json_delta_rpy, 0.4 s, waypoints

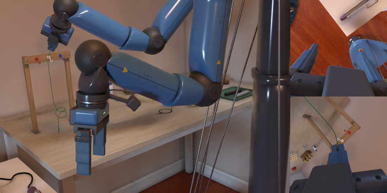R 642 -33 1178, 55 -59 -59, 82 26 51, 3. L 352 451 982, 8 7 -99, 0 -100 -7, 94. Base. Camera 120 1061 1300, 16 -95 -27, -99 -16 -5

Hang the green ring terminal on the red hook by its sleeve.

{"right": {"position": {"x": 69.8, "y": -36.4, "z": -48.8}, "rotation": {"roll": 11.6, "pitch": 12.9, "yaw": 3.5}, "grip": 0.00}, "left": {"position": {"x": 0.5, "y": 0.6, "z": -0.5}}, "base": {"forward": 0.1, "left": 0.1, "turn_left": 0.0}}
